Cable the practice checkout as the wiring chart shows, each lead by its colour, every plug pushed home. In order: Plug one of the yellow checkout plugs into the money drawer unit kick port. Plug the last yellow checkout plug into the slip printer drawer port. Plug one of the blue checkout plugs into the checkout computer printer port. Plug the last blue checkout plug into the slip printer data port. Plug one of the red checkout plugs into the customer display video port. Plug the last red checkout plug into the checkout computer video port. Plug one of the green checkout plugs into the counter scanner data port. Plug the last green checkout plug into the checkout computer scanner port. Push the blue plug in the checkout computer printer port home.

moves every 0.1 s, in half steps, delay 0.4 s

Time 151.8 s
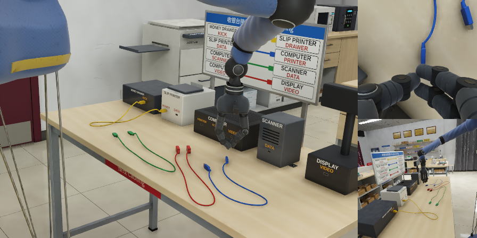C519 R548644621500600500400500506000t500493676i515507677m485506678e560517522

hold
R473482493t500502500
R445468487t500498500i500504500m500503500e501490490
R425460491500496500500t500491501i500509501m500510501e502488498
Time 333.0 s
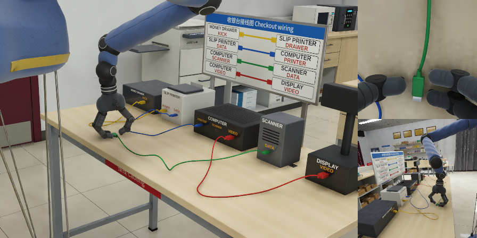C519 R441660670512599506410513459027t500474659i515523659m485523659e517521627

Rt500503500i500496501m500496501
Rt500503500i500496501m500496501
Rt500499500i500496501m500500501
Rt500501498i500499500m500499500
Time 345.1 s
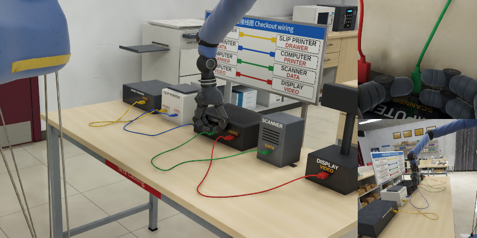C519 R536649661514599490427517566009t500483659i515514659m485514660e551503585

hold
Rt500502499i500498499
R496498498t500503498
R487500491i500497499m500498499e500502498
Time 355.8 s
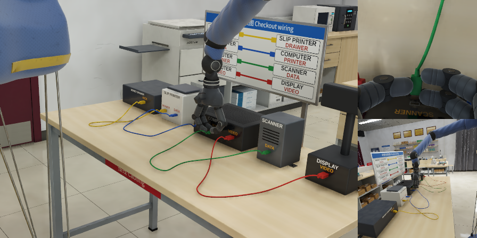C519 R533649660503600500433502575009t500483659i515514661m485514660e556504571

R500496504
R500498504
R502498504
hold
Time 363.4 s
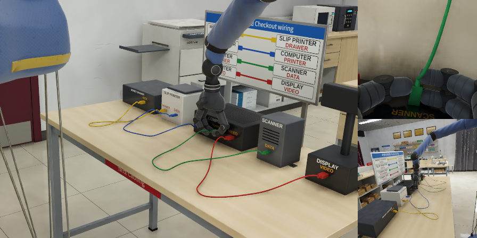C519 R535652661505600505429500570008t500483659i515511659m485514660e556505570

Ri500491496m500489494
R496496500t500506496i500497498m500495496
R498498502t500495498i500509500m500507498
Rt500487501i500515500m500514499
Rt500486502i500517501m500515500
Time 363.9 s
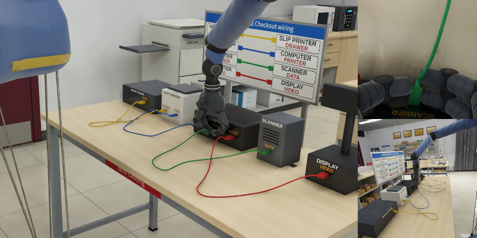C519 R535652661505600505429500570008t500483659i515511659m485514661e556505570

R498496500t500489502i500513501
Rt500496500
Ri500502500m500501500
Rt500501499
hold
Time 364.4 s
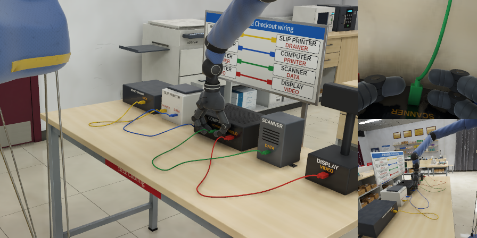C519 R535652661505600505429500570033t500471660i515526660m485527660e556505570

R496490500t500495501i500505501m500505501
R496474500t500492507i500514513m500514513
R492454497t500482517i500520518m500520518
R482438494500502500500t500485515
R469430493500504500500e507462491
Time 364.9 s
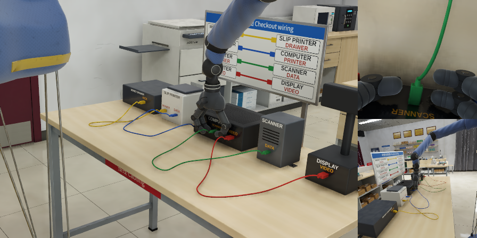C519 R535652661505600505429500570038t500469659i515530660m485530660e556505570

R447434489500508498500
R431444487500510498500t500499500
R425456485500508498500t500499500
R431464487500508498500t500498500
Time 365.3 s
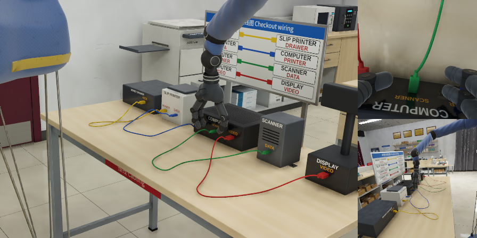C519 R533642660505600506429500571076t500451675i515550677m485550677e557501567

R441470488500508498500
R457478492500506498500t500499500
R476488496
Re500498502
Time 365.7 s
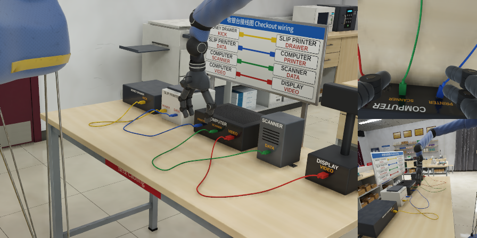C519 R519631658507600507434500575079t500449676i515550678m485550678e558495567

hold
hold
R504510518498498502500t500507496i500493495m500493495
R510522539498494502500t500512490i500488488m500488488
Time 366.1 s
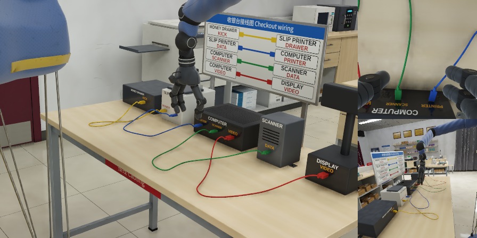C519 R512628656509599507437500577080t500448676i515550678m485550678e557494569

R517534556498492502500t500512487i500487485m500487485
R518538560500490502500t500512486i500488487m500488487e484522541
R518536558500490502500t500509491i500489493m500489493e482518544
R515532550500492502500i500490497m500490497
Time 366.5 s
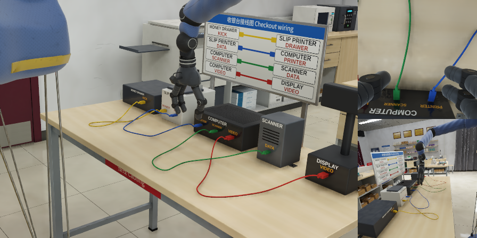C519 R513630659508600506436500577072t500452674i515546676m485546676e557494571

R512526541500494502500
R511518531500496500500t500502499
R504508518500498500500t500505500
Rt500500501i500497499m500497499
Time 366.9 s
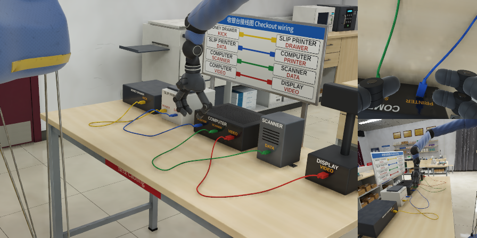C519 R517638671505600505431500572041t500467659i515530661m485530661e553498580

Rt500504498i500494497m500494497
Rt500501499i500499499m500498499
Rt500506498i500497499m500497499
R498498500t500502501i500503501m500503501
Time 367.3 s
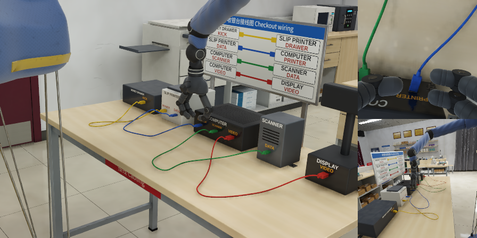C519 R519642677504600504429500570032t500471658i515525660m485525661e550501586

R498500500m500503501
R500512502i500503501
R503524506
R503534506
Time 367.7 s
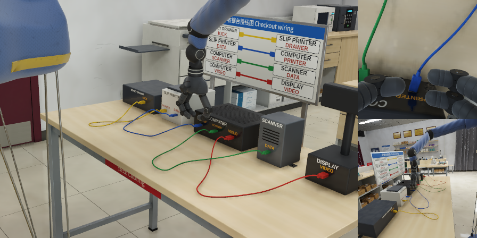C519 R519642677504600504429500570025t500474657i515522659m485521659e550501585

R500534504
R498528500
R498520500
R498510500
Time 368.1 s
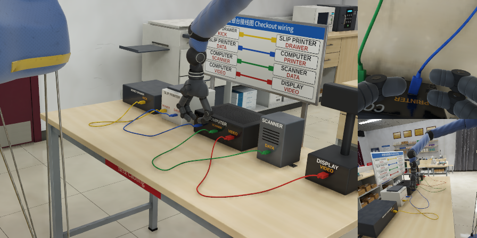C519 R520646677504600504429500570028t500474658i515524660m485524660e550504586

hold
hold
hold
hold
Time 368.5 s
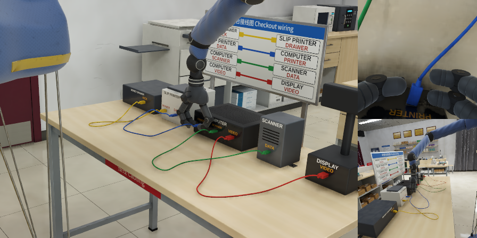C519 R520652678504600504429500570028t500474658i515525660m485524660e549508587

Rt500505500i500496500m500496500
Rt500506500m500495500
Ri500495500
Rt500503500i500495500m500495500
Rt500502500i500496500m500495500
Rt500502500i500495500
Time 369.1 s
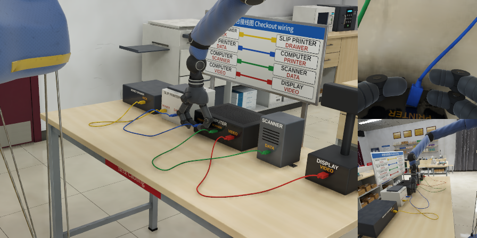C519 R520652678504600504429500570025t500476658i515523660m485523660e549508587

Rt500503500i500495500m500495500
Rt500498500m500495500
Rt500498500i500495500m500499500
Ri500495500m500501500
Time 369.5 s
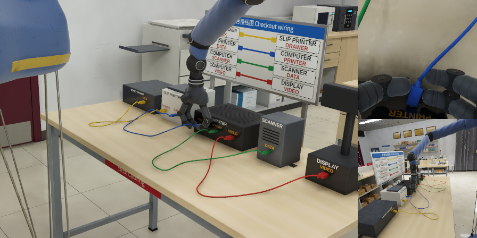C519 R520652678504600504429500570015t500481658i515518660m485517660e549508587

Ri500495500
Rt500503499i500499499m500498499
Rt500507497i500498498m500494498
Ri500497498
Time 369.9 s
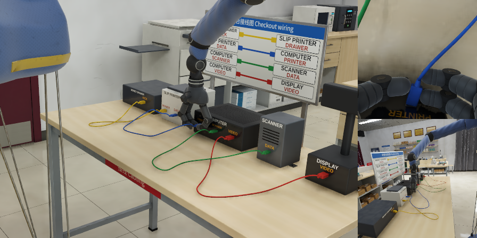C519 R520652678504600504429500570012t500479659i515513660m485514660e549508587

Rt500507497i500496498m500494498
Rt500508496i500495497m500494497
Rt500509496i500494497m500493497
hold
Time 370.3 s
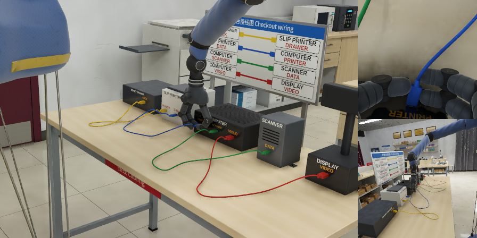C519 R520652678504600504429500570009t500481658i515511660m485513660e549508587

hold
R500496500i500493497m500492497
R500494500
R502494500t500509495m500492496
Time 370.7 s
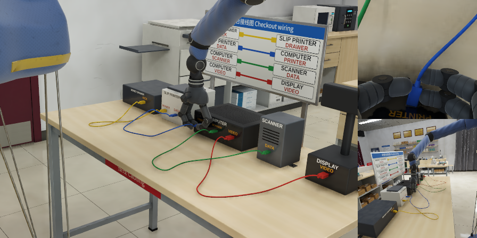C519 R520652678504600504429500570008t500482658i515511659m485513660e549508587

R504494500t500511494i500492496m500491495
R506494503t500512494i500491496m500489495
R507494507i500490495m500489494e497496508
R509494509
R509494509
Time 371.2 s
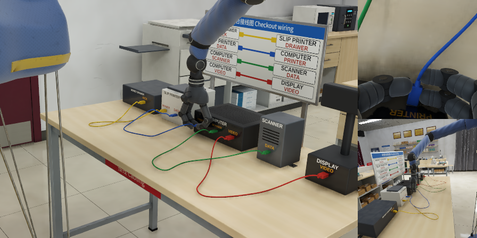C519 R520652677504600504429500570008t500482658i515511660m485513660e549508587

hold
R509494509
hold
hold
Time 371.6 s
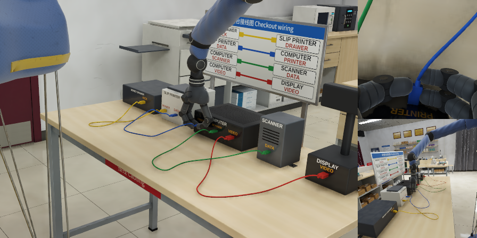C519 R521651678504600504429500570007t500483658i515511659m485513661e549507588

R505494507
R504494504
R502494502500500500500
R498494500
R496494500
R494494497
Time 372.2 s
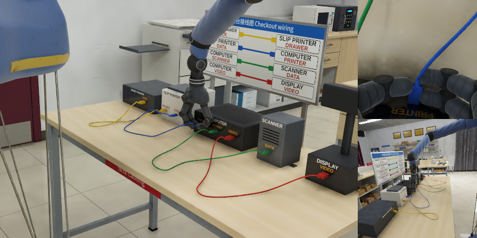C519 R521652678504600504429500570007t500483658i515511659m485513661e549508587

hold
hold
R496496500
R498498500t500506496i500497498m500495496
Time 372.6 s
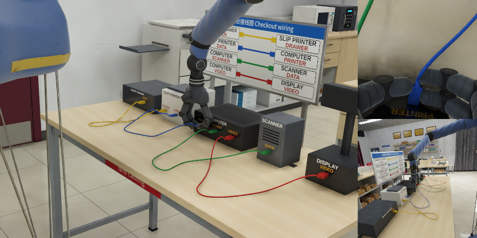C519 R521651677504600505428500570007t500483658i515511659m485513661e549507587

Rt500496499i500509500m500506499
R498494500t500488500i500515500m500514499
R496474500t500487501i500516501m500515500
R496452498i500513501
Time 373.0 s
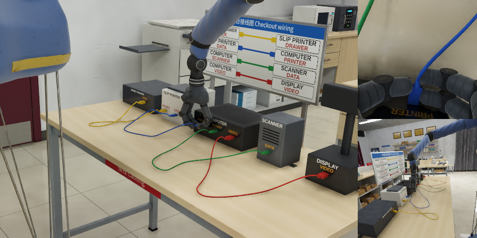C519 R521651677504600504428500570007t500483658i515510659m485513661e549507587

R494440497t500496501i500506501m500505501e509466491
R494442497t500499500m500501500e506462497
R494460497e504476496
Rt500501500e500494502
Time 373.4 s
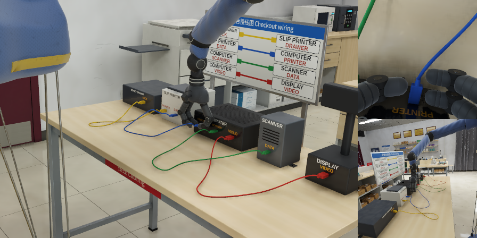C519 R521650677504600504429500570028t500473658i515522660m485524660e549507586

hold
hold
R470478499500502498500t500496500i500504500m500504500
R440456498t500491504i500512509m500512509
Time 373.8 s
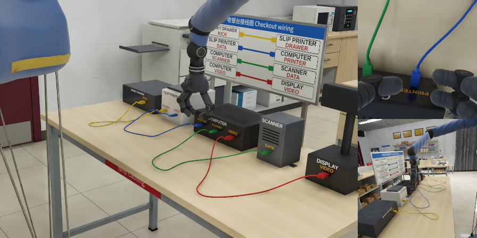C519 R520639677505600505429500570037t500469659i515528660m485529660e551499585

R417446506502504498500t500486514i500516516m500515516
R406448521502504498500t500475517i500524516m500524516
R404460541502504498500t500471512i500526509m500526509
R406472559500504498500t500470505i500527503m500527503e458496580
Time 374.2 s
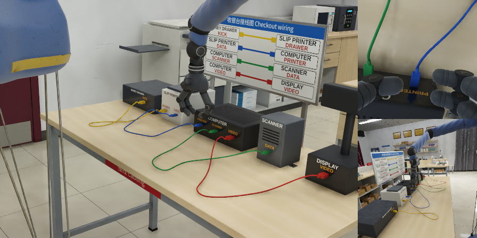C519 R518638677505600505429500570037t500470659i515529660m485529660e551498585

R411486572500504496500t500473501i500529501m500528501e447498593
R416492578502506496500t500476501i500523501m500523501e441506593
R416494578i500513501m500514501e442514583
R416494578502504498500i500510499m500510499e436514584
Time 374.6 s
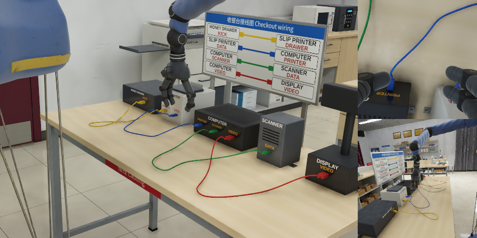C519 R500628681506600507431499572088t500444676i515554678m485554677e547496593

R420494577502504496500t500495499e434512580
R425494571502504496500t500497499i500504499e435514572
R434494562502504498500m500502500e444510557
R447498547e453508546
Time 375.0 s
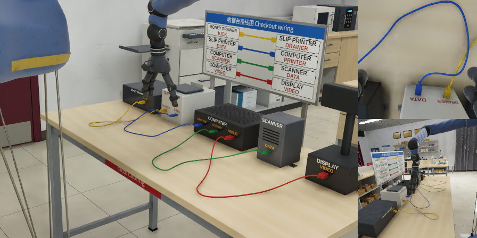C519 R482626697508599507434500575150t500413678i515585679m485585679e535496613

R469498525502500498500
R489498509
hold
R498498498
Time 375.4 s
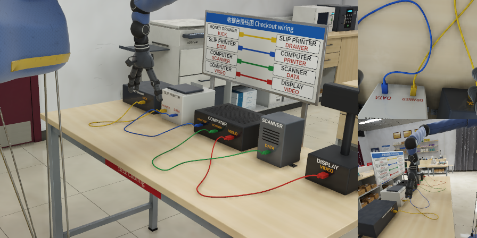C519 R467625712510599508436501577153t500408677i515590678m485590678e521498629

hold
hold
hold
hold
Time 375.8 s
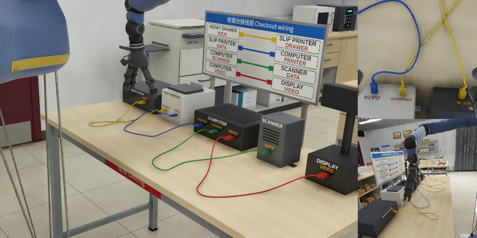C519 R463625716511599509436500577153t500408677i515590678m485591678e518498632

hold
hold
hold
hold
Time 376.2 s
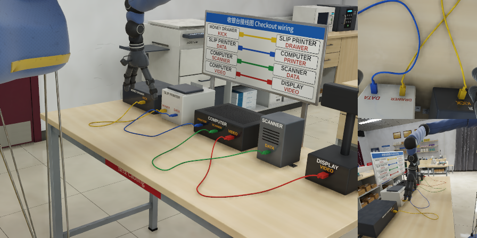C519 R463625716511599509436500577153t500408677i515590678m485591678e518498632

hold
hold
hold
hold
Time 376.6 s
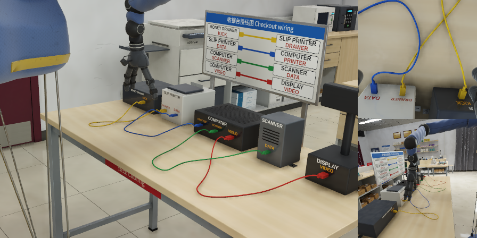C519 R463625716511599509436500577153t500408677i515590678m485591678e518498632

hold
hold
hold
hold
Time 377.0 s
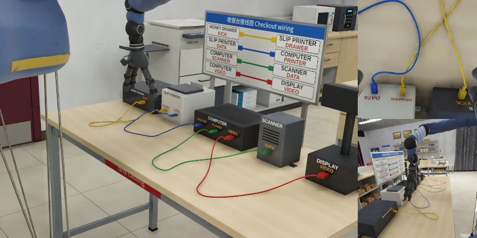C519 R463625716511599509436500577153t500408677i515590678m485591678e518498632

done
